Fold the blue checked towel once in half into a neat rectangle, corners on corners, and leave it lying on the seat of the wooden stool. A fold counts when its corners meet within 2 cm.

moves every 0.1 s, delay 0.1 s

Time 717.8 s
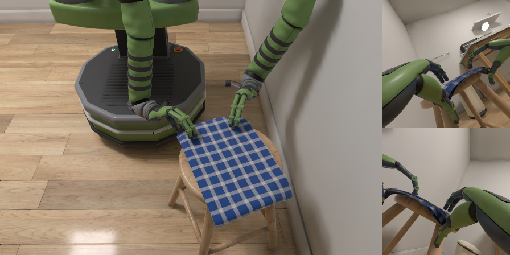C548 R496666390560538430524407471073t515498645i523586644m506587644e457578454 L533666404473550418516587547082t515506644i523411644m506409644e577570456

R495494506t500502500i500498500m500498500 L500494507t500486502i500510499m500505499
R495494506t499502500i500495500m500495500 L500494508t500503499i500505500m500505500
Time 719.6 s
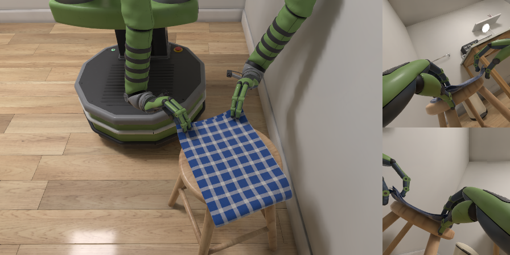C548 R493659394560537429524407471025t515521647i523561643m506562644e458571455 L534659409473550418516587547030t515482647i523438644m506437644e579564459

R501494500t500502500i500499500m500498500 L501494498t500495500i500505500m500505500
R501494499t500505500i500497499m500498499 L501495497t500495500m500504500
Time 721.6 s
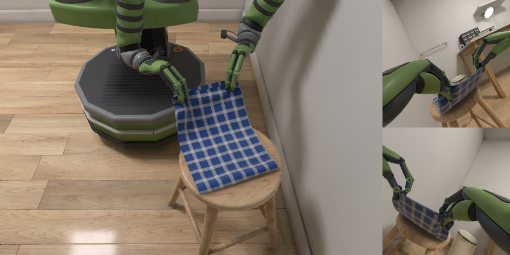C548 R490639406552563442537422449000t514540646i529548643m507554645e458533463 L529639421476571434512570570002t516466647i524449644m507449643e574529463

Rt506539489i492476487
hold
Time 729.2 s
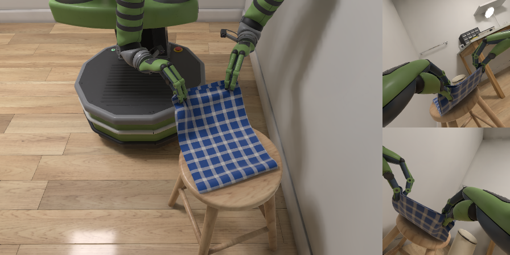C548 R490639407552563442537422449000t511541646i523549644m506554645e458532463 L528639421475571434512570571002t516466647i524449644m506449644e574529463

R507488469510503501500 L512489470508493507500
R511485460513504502500e478471491 L514486460511490510500
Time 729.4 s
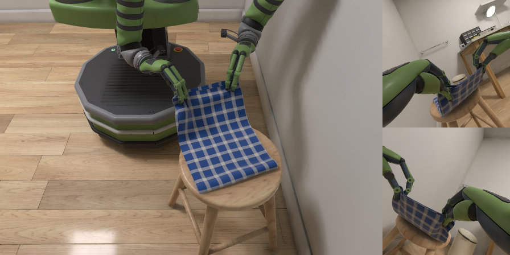C548 R491638405551564443537424447000t511541646i523549644m506554645e457531462 L529638419475572435510569572002t516466647i524449644m506449644e573527463

R513485453516505502500e476470491 L516486454513488513500
R514487450517505503500 L517488451514487514500
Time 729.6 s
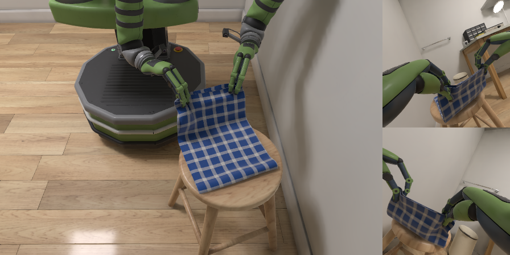C548 R493637400550568446536428442000t511541646i523549644m506554645e454526461 L531637413474574438503565576002t515466647i524449644m506449644e571522463

R513491450518505503500 L517492451514487514500
R513495451518505503500 L517497452515487514500
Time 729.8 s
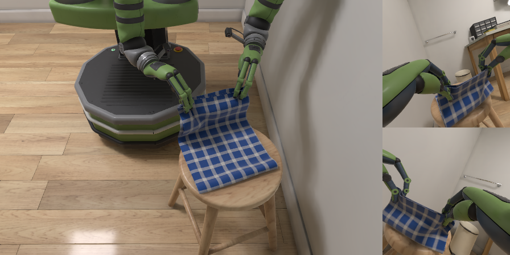C548 R495635393547574452536434434000t511541646i523549644m506554645e450522460 L533635406472576442493559580002t515466647i524449644m506449644e567517464

R511500453518505502500 L516501455515487514500
R510503456517505502500 L515505457514487515500
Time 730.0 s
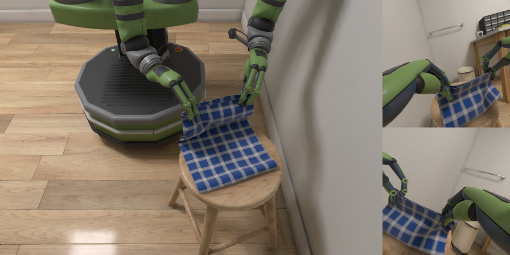C548 R498635385545579458535441427000t511541646i523549644m506555645e446519457 L536635398470578446483551584002t515466646i524449644m506449644e565514463

R508508459517505502500 L513509461514487514500
R508511463517505502500 L513513464513488514500
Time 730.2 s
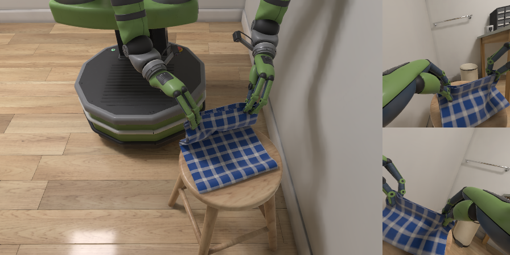C548 R500636378543583465534449421000t511541646i523549644m506555646e443519453 L538636392467580450474543587002t515466646i524450644m506449644e563512462

R507515465516505502500 L512516466513488513500
R507517467516505502500 L513518468513489513500
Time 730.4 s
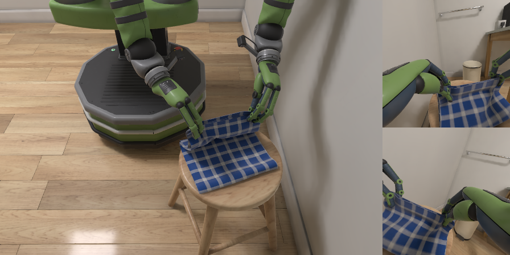C548 R501638373541587472532457415000t511541646i523549644m506555646e440520450 L539638386463581454465534587002t515466646i524450644m506449644e562513460

R507519467514504502500 L512520469512489512500
R507520467514504502500 L513521470511490511500
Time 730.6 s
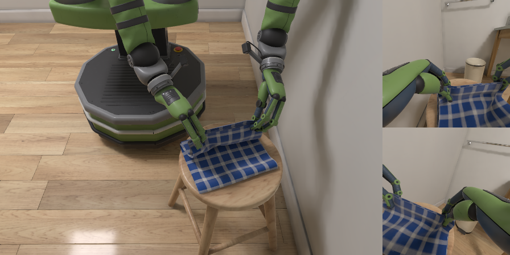C548 R503641368539589479530465411000t510541646i523549644m506555646e439523447 L541641381460581457457525587002t514466646i524450644m506449644e562515458

R507521468512504502500i494475486 L513522471510491509500
R507521468511503501500 L512522471509492508500e500522484
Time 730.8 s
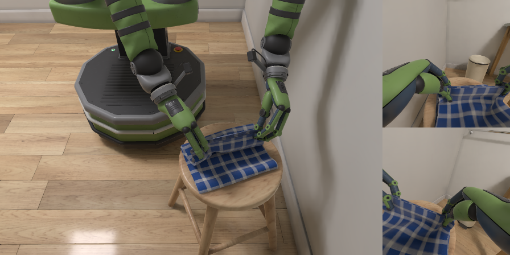C548 R505644363538591485529473408000t510541646i523549644m506555646e438528443 L543644376457581460451516586002t514466646i524450644m506449644e562518456

R506519472508503501500 L511520474507494507500e500522485
R505517476506502500500i493476487 L510516478505495505500e500520487
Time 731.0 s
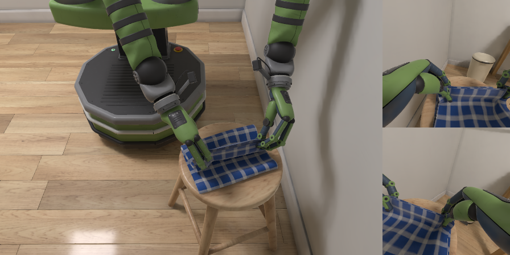C548 R506648359536593490527479406000t511541646i525548644m506555646e437533440 L544648371454581463447509584002t514467646i524450644m506449644e562521454

R502511484 L507511485503497503500e501515492
R500506490502501500500 L505505492502498501500
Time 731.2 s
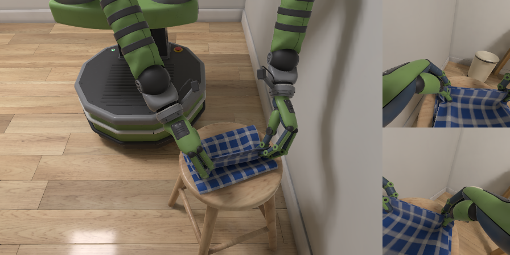C548 R507651355536593494526484405000t511541646i525548644m506555646e436539438 L546651367452580464444504583002t514467646i524450644m506449644e562524452

R498501495
L502499500500499500500
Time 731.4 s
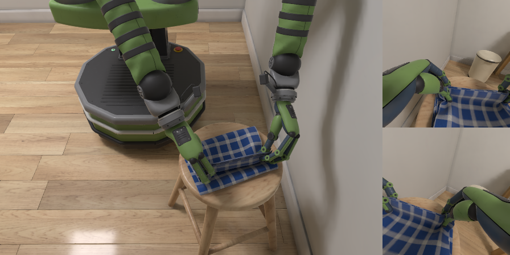C548 R508652353536593495526485405000t511541646i524549644m506555646e436542436 L546653366452580465443502582002t514467646i524450644m506449644e562526451

hold
hold
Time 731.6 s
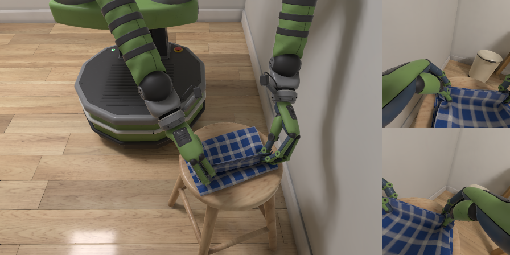C548 R508652353536593495526485404000t511541646i524549644m506555646e436542436 L546653365452580465443502582002t514467646i524450644m506449644e562526451

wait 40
R499499501 L499499501
hold
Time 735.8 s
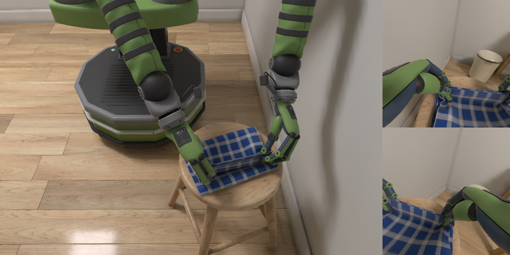C548 R508652353536593495526485404000t511541646i524549644m506555646e436542436 L546653365452580465443502582002t514467646i524450644m506449644e562526451

hold
Li494525487
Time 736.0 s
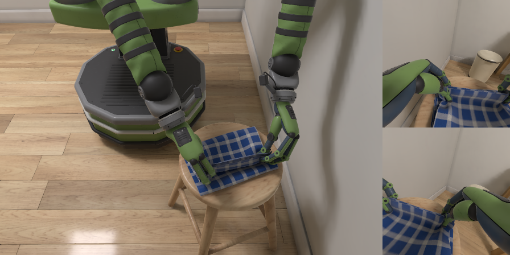C548 R508653353536593495526485404000t511541646i524549644m506555646e436542437 L546653365452580465443502582002t513467646i523450644m506449644e562526450

hold
R499499501
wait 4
R499499499t507532492i495480489m499484492 Lt504465493i496521489m500511494
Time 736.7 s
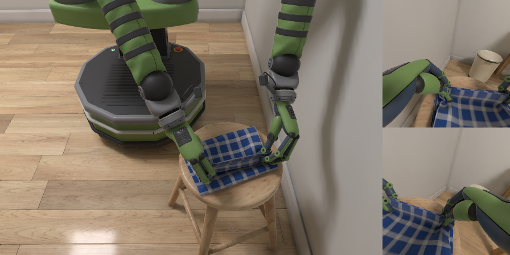C548 R508653353536593495526485404000t511541646i524549644m506555646e437542437 L546653365452580465443502582002t513467646i523450644m506449644e562526450

R497499498t505505500i498499496m500499496 L502498500t502491500i499502496m500496498
Rt504474502i498521500m500516498 L503498500t501520501i499480500m500479500
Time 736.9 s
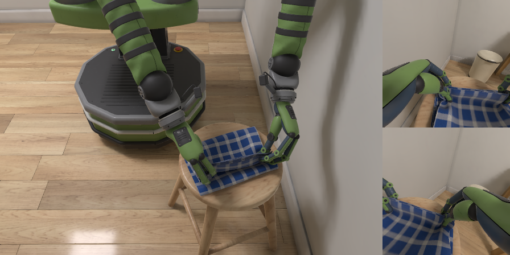C548 R508653353536593495526485404000t511540646i525548644m506555646e437542437 L546653365452580465443502582002t514467646i525451644m506448644e562526450

R497498498t504463500i498528501m500518498 Lt500530499i497475501m499475500
Rt503460497i499528500m500521499 Lt500533498i499474501m499478500
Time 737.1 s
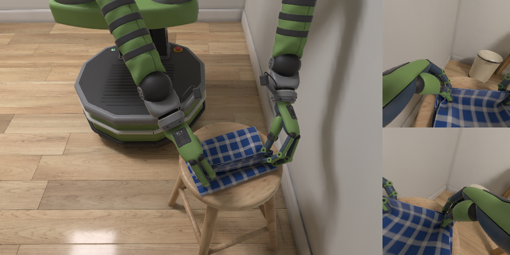C548 R508653353536593495526485404018t514528648i524560643m506564644e436542436 L547653365452580465443502582022t515475647i524440643m506435643e562526451

R500498500t500482498i499514500m500511500 Lt500516498i499487500m500491500
Rt500496499i499504500 Lt500504499
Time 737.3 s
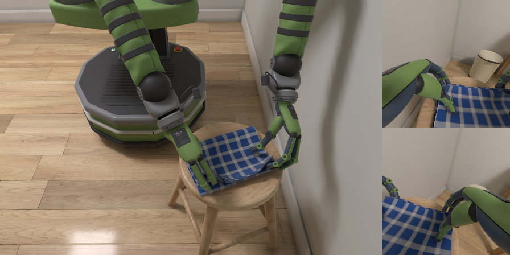C548 R507653352536593495526485404059t516503645i524578644m506576643e436542436 L547653365452580465443502582059t515496646i524423644m506421644e562526451

R500499501t499501500 Lm500501500
R500499500 L500499500m500501500
R500498499 L500498499
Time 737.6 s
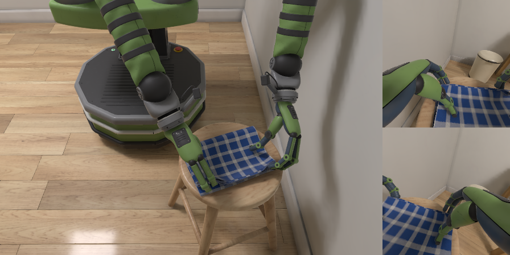C548 R508653352536593495526485404061t515503645i523579644m506579644e436542436 L547653365452580465443502582061t515497645i523421644m506421644e562526451

R500497498 L501497498
R501496496499500499500 L502496497i500501500
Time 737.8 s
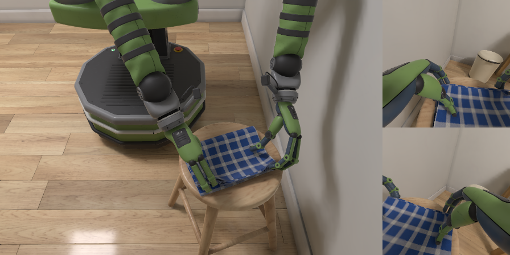C548 R508652352536593495526485404061t515503645i523579644m506579644e436543436 L547653365452580465443502582060t515497645i523421644m506421644e562526451

R501495495498500499500 L503496495499500499500
R501495493497500499500 L503495494497500499500
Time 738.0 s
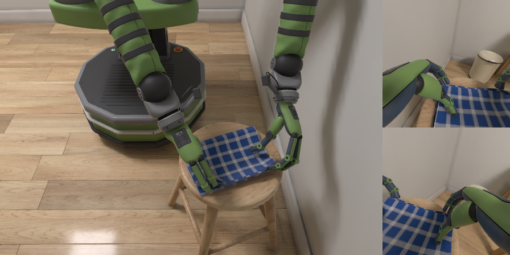C548 R508652352536593495526485404061t515503645i523579644m506579644e436543436 L547652365452580465443502582060t515497645i523421644m506421644e562526451

R502494492496500499500 L503495492496500498500
R503494491495500498500 L504495491495500498500
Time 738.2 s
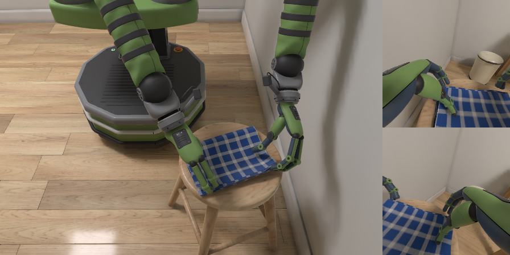C548 R508651350536593494526484405061t515503645i523579644m506579644e436543436 L548652364452580464443503582060t515497645i523422644m506421644e562526451

R504494489494500498500 L505495488494500498500
R504495486493500497500 L506496486493500498500
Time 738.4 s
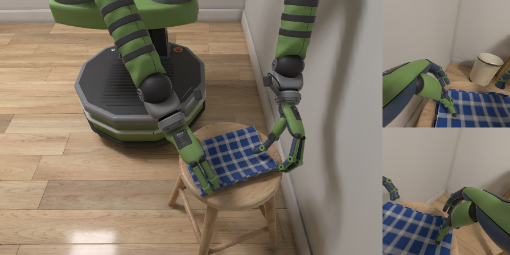C548 R509651348537592491525481405061t515503645i523579644m506579644e436544436 L549651362453580462443506582060t515497645i523422644m506421644e562527451

R505496484493500497500 L507496484493500497500
R505496483493500497500 L507496483493500497500
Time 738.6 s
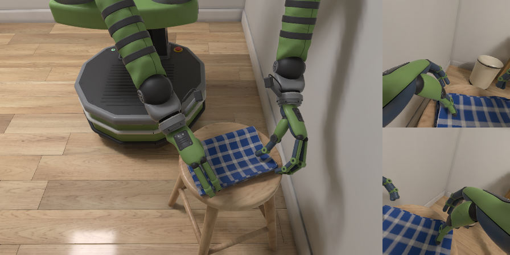C548 R510650347538592489525478406061t515503645i523579644m506579644e436545436 L550651360454579459443509582060t515497645i523422644m506421644e563528450

R505492482493500497500 L507492483493500497500
R505484484494500498500 L506485484494500498500
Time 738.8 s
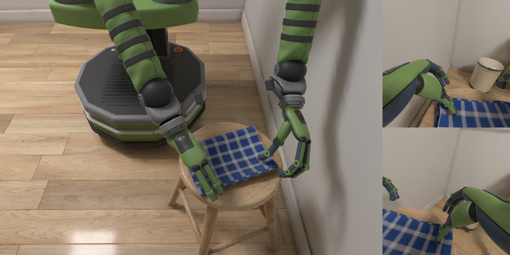C548 R511649343540590484525473407061t515503645i523579644m506579644e436547435 L552650356456578456443514581060t515497645i523422644m506422644e563529450

R502474490 L505474490
R499462498 L501463498
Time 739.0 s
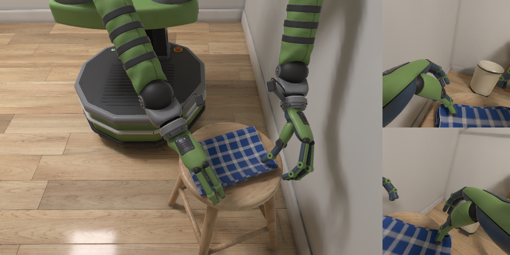C548 R512647340541589481524470408061t515503645i523579644m506579644e436549435 L553648353456577453444517581060t515497645i523422644m506422644e563530449

R491454510 L496454512
R483449522 L490450526
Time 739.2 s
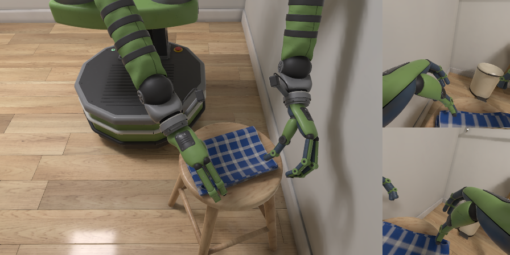C548 R512641339541589481524469408061t515503645i523579644m506579644e436546435 L553642353457577453443518581060t515497645i523422644m506422644e562527451

R474451535 L485451539
R467455545 L481455549
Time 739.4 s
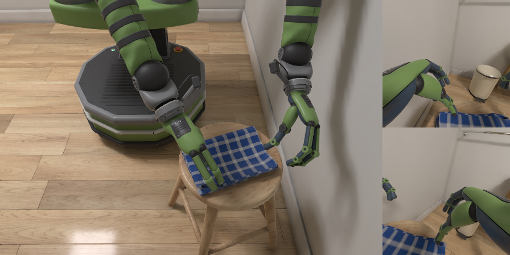C548 R509633343541589480524468408061t515503645i523579644m506579644e435537437 L552634357457577452443518580060t515497645i523422644m506422644e561520454

R463463550500500500500 L479462555
R461470551 L478470557
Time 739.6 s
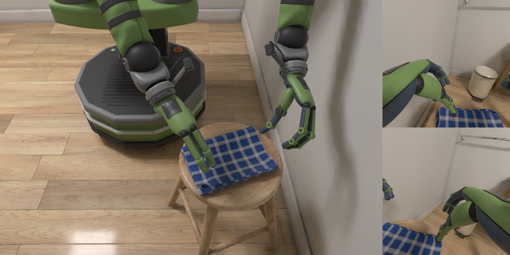C548 R504626350542589480524468408061t515503645i523579644m506579644e432525440 L549627365457577452443518580060t515497645i523422644m506422644e560511459

R464478548 L479477553
R469484541 L482484545
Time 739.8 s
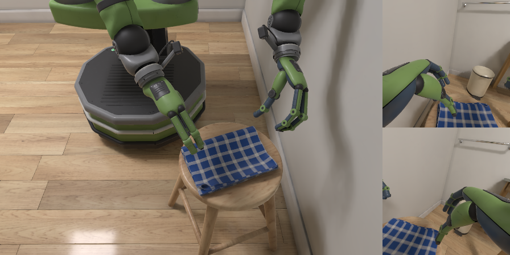C548 R499623356542589480524468408061t515503645i523579644m506579644e428515444 L546624372457577452443518580060t515497645i523422644m506422644e558504465

R477490530 L487489533
R486495517
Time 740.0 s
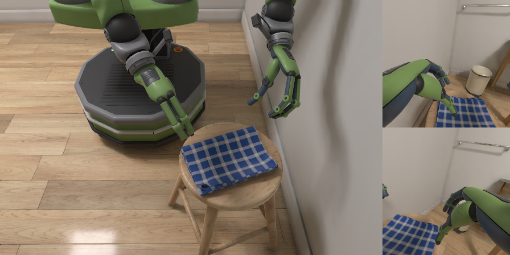C548 R493619364542589480524468408061t515503645i523579644m506579644e425508447 L542620381457577452443518580060t515497645i523422644m506422644e557500470

hold
R498499503
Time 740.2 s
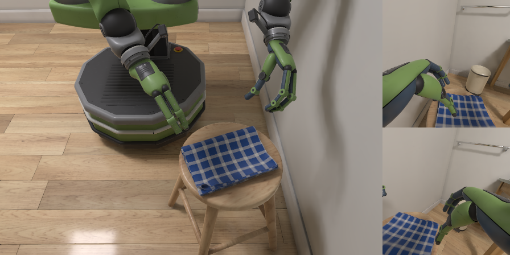C548 R491618367542589480524468408061t515503645i523579644m506579644e423505449 L541619384457577452443518580060t515497645i523422644m506422644e557498472

L499499501
hold
hold
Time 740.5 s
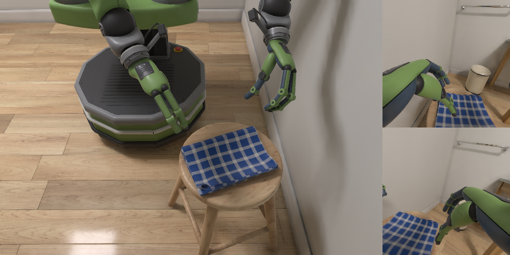C548 R490618367541589480524468408061t515503645i523579644m506579644e423504449 L541619384457577452443518581060t515497645i523422644m506422644e557498472

hold
R506502494497498503500
R513507486494496507500e524516503
R522514476490494511500
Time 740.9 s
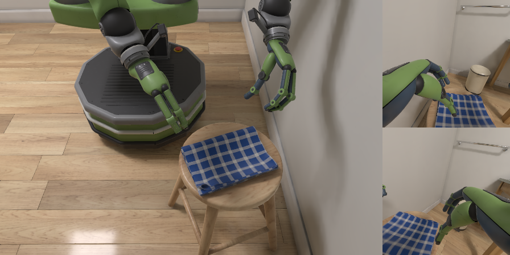C548 R491619367541589480525468408061t515503645i523579644m506579644e423504449 L541619384457577453443518581060t515497645i523422644m506422644e557498472

R528519468488493514500
R532525462486493515500
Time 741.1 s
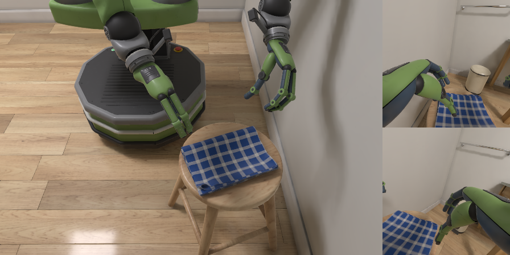C548 R493621364537590477529466411061t515503645i523579644m506579644e428508449 L541619384457577453443518580060t515497645i523422644m506422644e557498472

R533530459487493514500
R532536459489494512500
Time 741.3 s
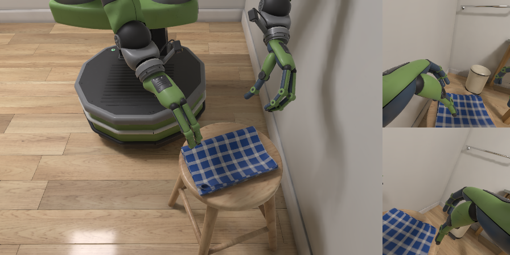C548 R498624357531591472536462415061t515503645i523579644m506579644e436515450 L541619384457577452443518580060t515497645i523422644m506422644e557498472

R527540461491495509500
R521543467
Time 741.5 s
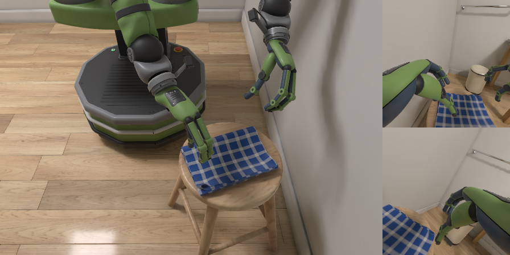C548 R503630350525591468542460419061t515503645i523579644m506579644e442525449 L541619384457577452443518580060t515497645i523422644m506422644e557498472

R514542472
R509536479
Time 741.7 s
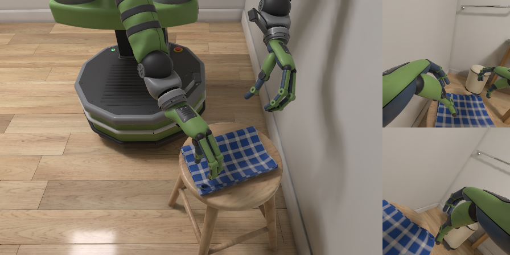C548 R507637344521591465546459421061t515503645i523579644m506579644e445536446 L541619384457577452443518580060t515497645i523422644m506422644e557498472

R505528483
R503522488
